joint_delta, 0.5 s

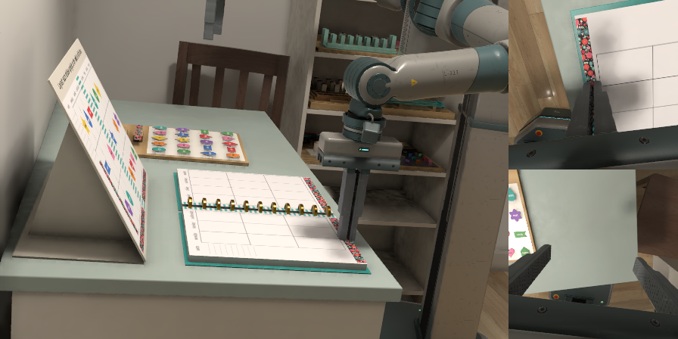R joints 100 16 -87 87 -81 96 -109, 624 -17 232, 0 0 -100, 0 -100 0, 128. L joints 100 113 -109 92 85 -80 -96, 236 794 26, 0 0 -100, 97 25 0, 3. Torso joints 685. Base. Camera 301 2033 478, 8 -96 -28, -99 -12 11

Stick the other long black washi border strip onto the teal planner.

R497501498502497497501500 L510508493552487494546503 T504 B500500500
